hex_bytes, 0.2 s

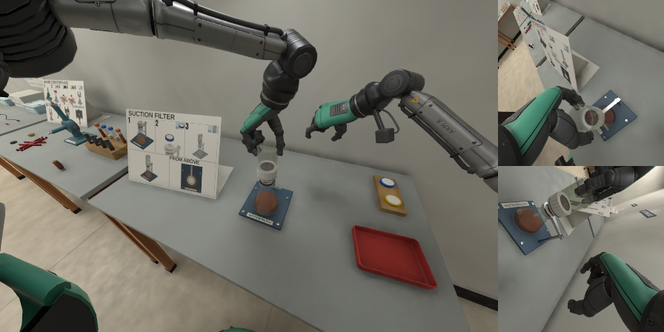R 217 279 460, 14 86 48, -96 0 27, 40, tips 15 9 124, 15 84 125, 6 44 75, -10 40 66, -21 39 59. L 38 254 362, 23 96 -13, 82 -27 -50, 53, tips 15 -13 125, 24 -81 125, 7 -82 125, -10 -42 56, -22 -41 51. Base. Camera 499, -3 65 76, 100 4 0

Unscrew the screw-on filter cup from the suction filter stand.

8008008008008008009638008008008008008008008008008008008008008008008038057F37FD9283C79CF800800800800800800800800800800800800800800800800800800
